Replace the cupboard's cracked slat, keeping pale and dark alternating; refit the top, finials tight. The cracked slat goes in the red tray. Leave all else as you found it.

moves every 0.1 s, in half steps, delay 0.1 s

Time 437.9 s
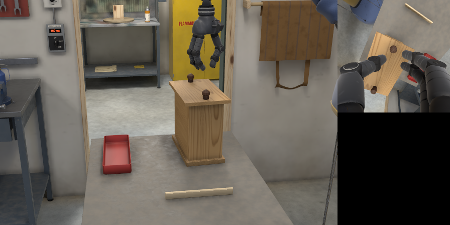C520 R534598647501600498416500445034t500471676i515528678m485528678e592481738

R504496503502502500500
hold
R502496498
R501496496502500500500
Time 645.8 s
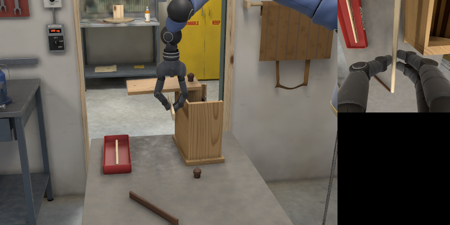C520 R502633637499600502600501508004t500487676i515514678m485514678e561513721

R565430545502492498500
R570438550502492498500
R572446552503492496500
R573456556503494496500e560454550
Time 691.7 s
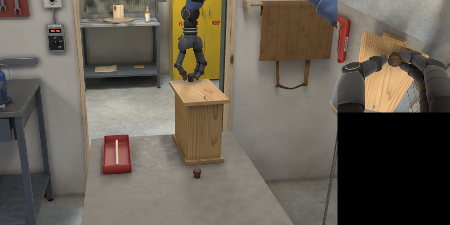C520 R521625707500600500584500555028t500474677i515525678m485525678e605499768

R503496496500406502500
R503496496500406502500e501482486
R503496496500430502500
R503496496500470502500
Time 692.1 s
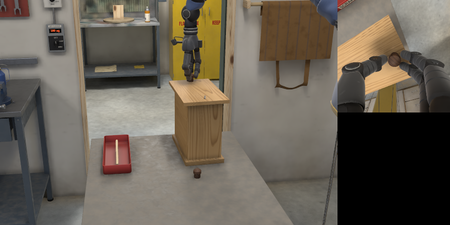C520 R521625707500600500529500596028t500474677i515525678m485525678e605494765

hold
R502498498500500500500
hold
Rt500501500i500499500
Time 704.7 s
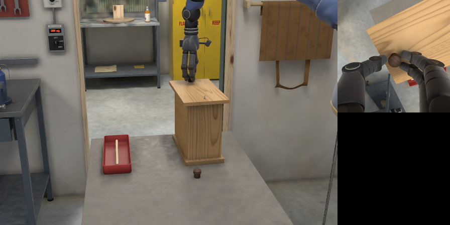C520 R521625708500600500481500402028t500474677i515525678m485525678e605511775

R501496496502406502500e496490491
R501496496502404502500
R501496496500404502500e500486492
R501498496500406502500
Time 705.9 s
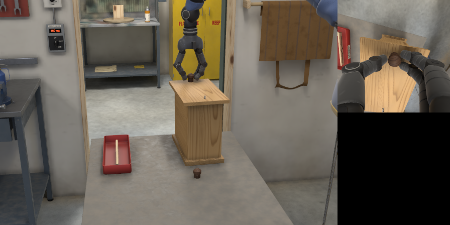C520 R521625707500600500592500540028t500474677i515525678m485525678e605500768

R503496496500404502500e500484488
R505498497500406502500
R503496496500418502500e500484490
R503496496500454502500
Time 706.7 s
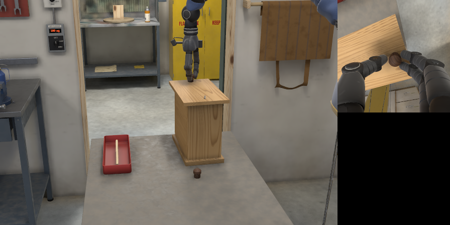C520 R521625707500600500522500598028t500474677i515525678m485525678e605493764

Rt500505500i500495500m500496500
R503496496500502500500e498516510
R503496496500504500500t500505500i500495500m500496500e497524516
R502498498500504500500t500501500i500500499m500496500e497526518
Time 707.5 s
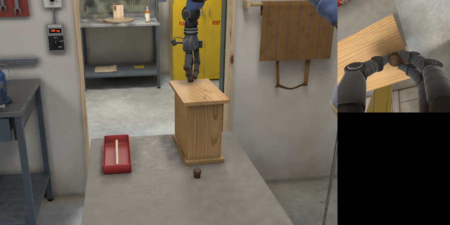C520 R521625707500600500529500596019t500479676i515521678m485520678e605500769

R502496498500584498500t500520492i500485495m500488495
R502496500502594498500t500522490i500483494m500486494
R502496500502596498500t500523489i500482493m500485494e496520509
R502496500500596498500
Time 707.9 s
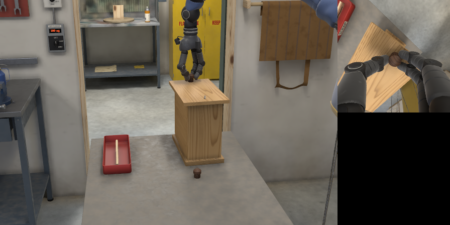C520 R521625707500600500577500564018t500479676i515520678m485519677e604506772

R504496501500596498500t500523490e496520509
R504496501500594498500
R506496499500596498500e498518510
R506496499500594498500
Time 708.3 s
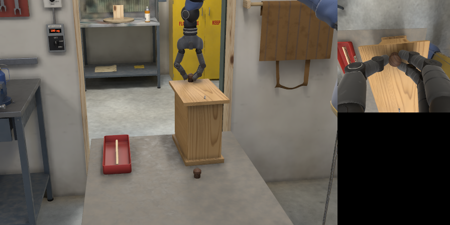C520 R520625707500600500600500496017t500479676i515520678m485519677e604510774

R506496499500590498500e498504500
R506496499500588498500
R507496497500592498500e497512504
R507496497501596496500
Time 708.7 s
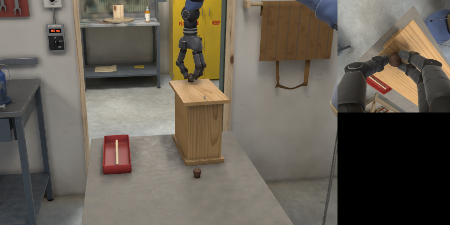C520 R520625708499600500574500432017t500479676i515520678m485519677e604512775

R507496497501594496500e495516505
R507496495500596498500
R507496495500596498500e499518508
R507496495500590498500
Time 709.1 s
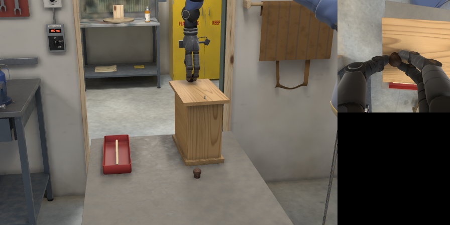C520 R521625708500600500509500400017t500479676i515520678m485519677e604515777

R507496495500570498500
R505496495500554498500e497510504
R505496495500550498500
R505496495500550500500e502502502
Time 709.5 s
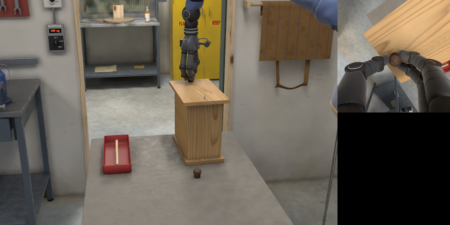C520 R521625708500600500454500411017t500480676i515520678m485519677e604517777

R505496493500548500500e503484494
R503496494500544500500e501482492
R503496494500532500500
R503496494500522500500
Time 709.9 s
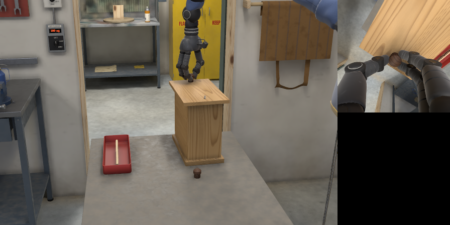C520 R521625708500600500428500430017t500480676i515520678m485519677e604514777

R500498498500492500500
hold
hold
R500498498500500500500
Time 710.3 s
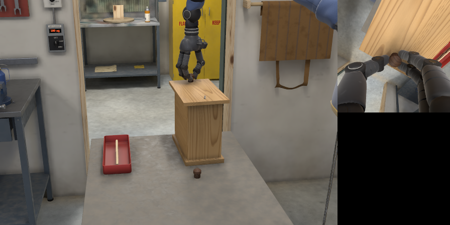C520 R522625708499600500424500435017t500480676i515519678m485520677e604514777

hold
Rt500514495i500490497m500490497
Rt500502499i500498499m500498499
Rt500499500i500501500m500501500
Rt500498500i500502500m500503500
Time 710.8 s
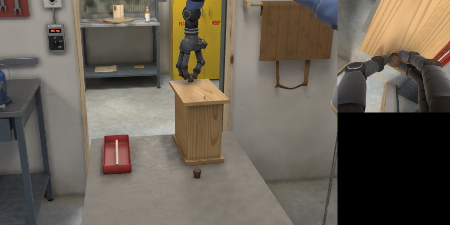C520 R522625708500600500424500435019t500478676i515520678m485520677e604515777

R502498498t500497500i500503500m500504500
Rt500495500i500506500m500506500
Rt500494500i500507500
Rt500496500i500504500
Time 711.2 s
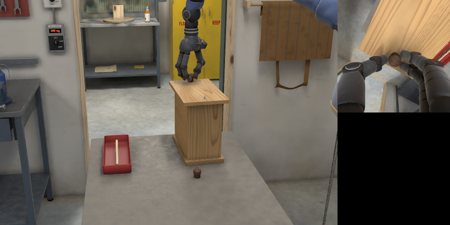C520 R521625708500600500424500435029t500474676i515525678m485525677e604515777

Rm500502501
hold
R502492498
R502482498
R503474496
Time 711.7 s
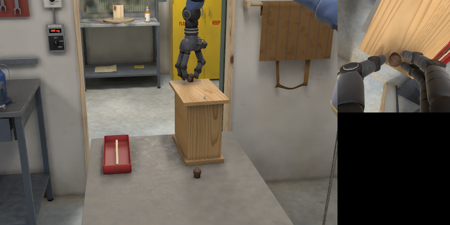C520 R521625708500600500424500435035t500471676i515528678m485528678e604514777

R503468496
R503468486500496500500
R505474464500488500500e489482482
R508480438500476500500e479478472
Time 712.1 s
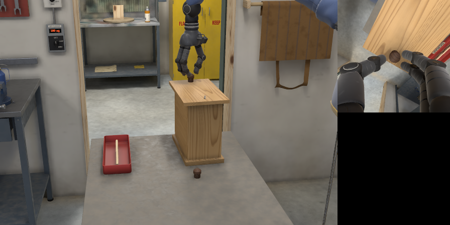C520 R522619707499600500425500434035t500471676i515528678m485528678e605512776

R508482414500466500500e467478461
R509482398500460500500e460480454
R511486396500458502500e459480449
R511490396500456502500e459482449
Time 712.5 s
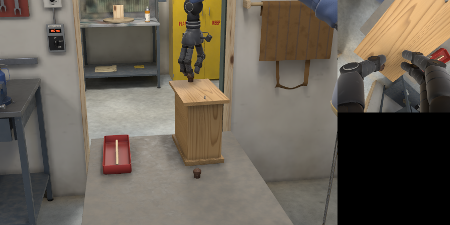C520 R523616693500600500440500420035t500471676i515528678m485528678e598506767

R511492396498452500500e457484445
R513496397498450500500e456486441
R511498396498450502500e457488439
R509502396500450502500e455490437
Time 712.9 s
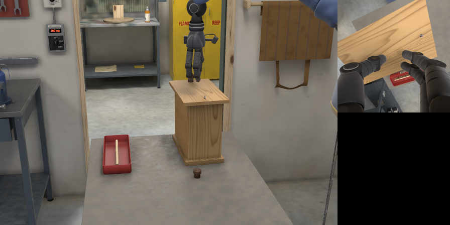C520 R525615668499600501476500403035t500471676i515528678m485528678e589501754

R509506396500448500500e454494432
R509512396498448500500e454496430
R509520400498448500500e456500431
R508530404498448502500e456508431
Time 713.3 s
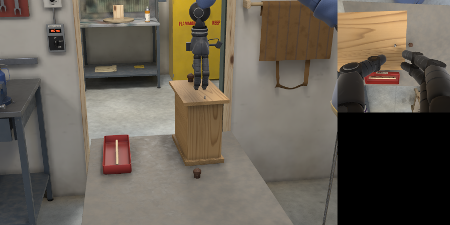C520 R527617645500600501515501401035t500471676i515528678m485528678e578498737

R507542410498448502500e454518430
R505554418498446502500e454524432
R503568427498448502500
R501580441500450502500
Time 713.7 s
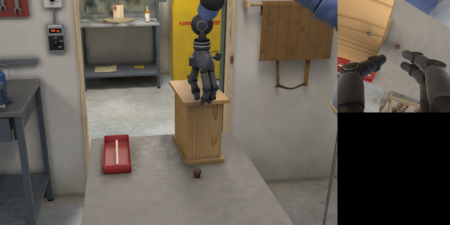C520 R528627625500600500554500416035t500471676i515528678m485528678e568499720

R498588455500450502500
R496592467498450502500e463548458
R496598479498450502500e466550463
R496598489500454502500e469554472
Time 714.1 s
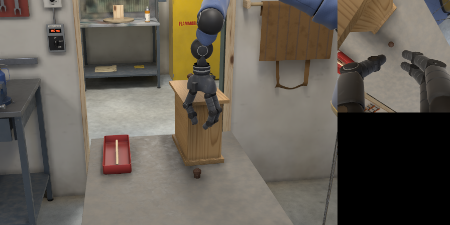C520 R528644615500600500579500439035t500471676i515528678m485528678e559509707

R495598495500456502500e470560476
R494598501500458502500e473558481
R492592509500462502500e476556485
R494580511500468502500e481550492
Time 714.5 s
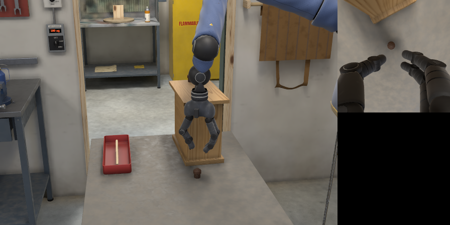C520 R526669613500600500597500474035t500471676i515528678m485528678e552520700

R496558511500476502500e488538500
R498534510500486500500e493524503
R501512504500494500500e497510504
hold
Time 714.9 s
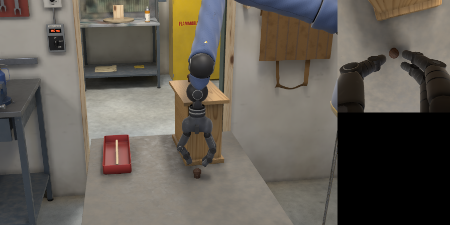C520 R524683616500600500600500493035t500471676i515528678m485528678e549528699

hold
hold
R500512498e493532513
R500526500e489558524
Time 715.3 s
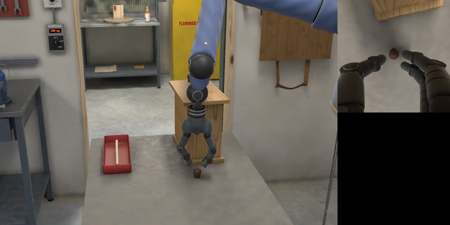C520 R524683616500600500600500494035t500471676i515528678m485528678e549528699

R502532500
R502530498
R503526496
R503520496
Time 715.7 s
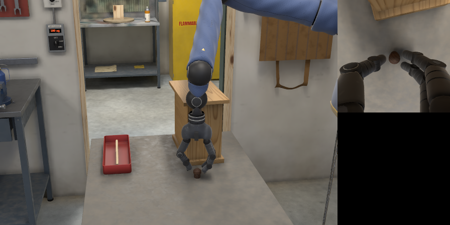C520 R524690616500600500600500494035t500471676i515528678m485528678e547538701

R502510498
hold
hold
hold
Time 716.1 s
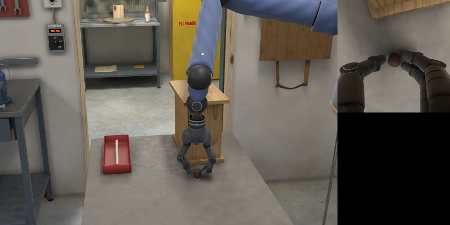C520 R524693616500600500600500494035t500471676i515528678m485528678e547540701

Rt500504500i500496500m500495500
Ri500495500m500494500
Rt500504500i500495500m500494500
Rt500504500i500495500m500494500
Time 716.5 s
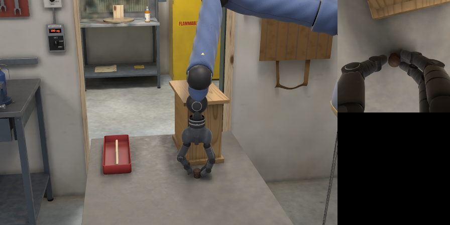C520 R524693616500600500600500494027t500474676i515524678m485524678e547540701

Rt500504500i500495500m500494500
Rt500499500i500495500m500499499
Rt500499500i500495500m500500499
Ri500495500
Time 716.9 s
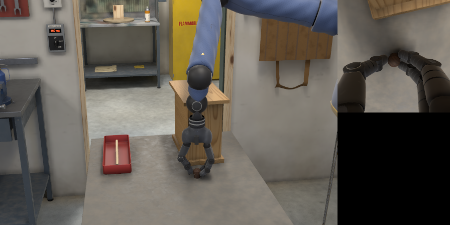C520 R524693616500600500600500494022t500475677i515519678m485521678e547540701

Ri500495500
Rt500503499i500499499m500498499
Rt500506498i500498498m500496499
Rt500509497i500496498m500494498
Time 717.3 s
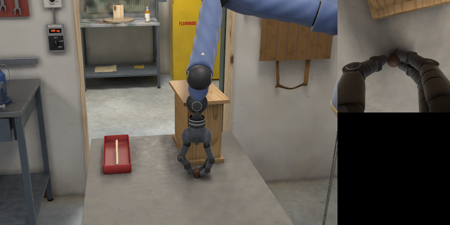C520 R524693616500600500600500494021t500475677i515516678m485521678e547540701

R502496498i500495498
R502486498m500494498
R503472496500498500500
R502448488500482500500
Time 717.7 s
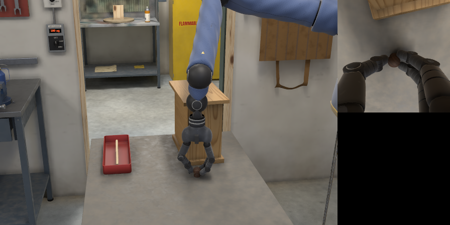C520 R524691616500600500600500494019t500477676i515516677m485521678e547539701

R504426480500464500500
R506406479500448500500e519420485
R506394481500438500500t500507498i500495498m500493498e527406487
R507390487500432500500t500508497i500494498m500492498e532406494
